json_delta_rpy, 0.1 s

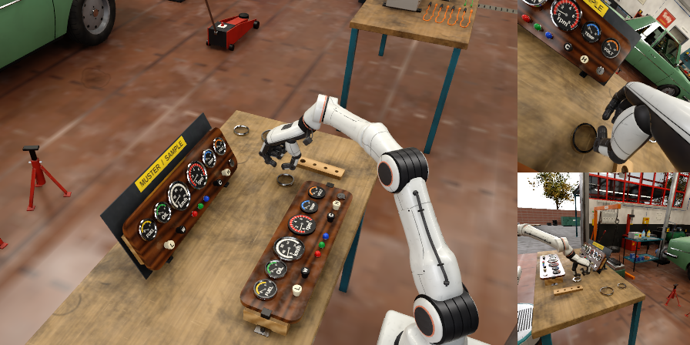R 661 -463 37, -1 1 -100, 100 0 -1, 5, tips 25 47 155, 26 86 156, 9 62 106, -14 57 94, -30 55 85. Base. Camera 210 843 1114, 29 -72 -62, -92 -40 3

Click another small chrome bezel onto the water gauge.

{"arm": {"position": {"x": 0.2, "y": 0.9, "z": 0.7}}}
